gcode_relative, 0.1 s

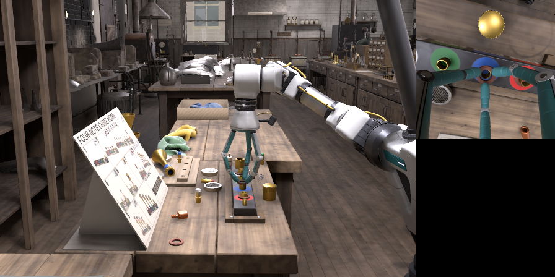R 536 -139 67, 2 0 -100, 40 92 1, 21, tips 0 -15 198, 14 10 198, -16 8 199. Base. Camera 728 1133 471, -7 -97 -22, -100 7 -1

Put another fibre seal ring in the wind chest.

G91 G1 X0.0 Y0.0 Z-3.8 A0.0 B-0.1 C2.6 S6.0
